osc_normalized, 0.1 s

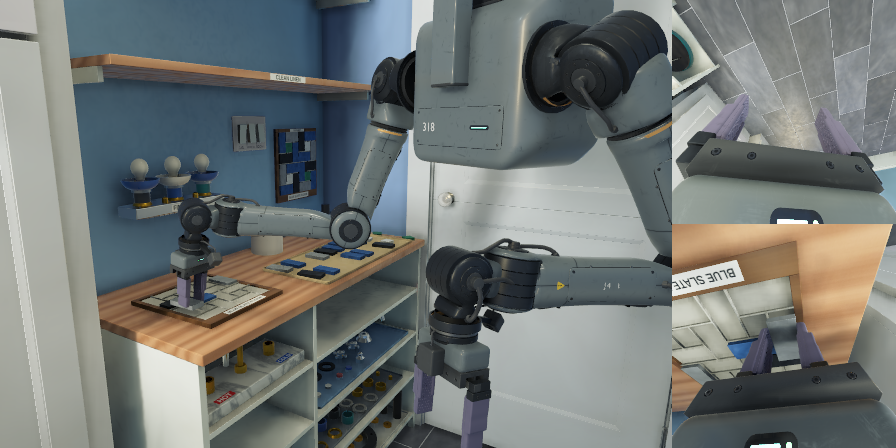R 483 -457 47, 8 -13 -99, 85 52 0, 36. L 268 218 55, 9 5 -99, 2 100 5, 94. Base. Camera 677 685 465, -45 -87 -21, -89 46 0

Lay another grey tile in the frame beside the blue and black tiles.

[-0.004, -0.001, -0.016, 0.000, 0.000, 0.000, 0.45, 0.000, 0.000, 0.000, 0.000, 0.000, 0.000, -1.00, 0.000, 0.000, 0.000]
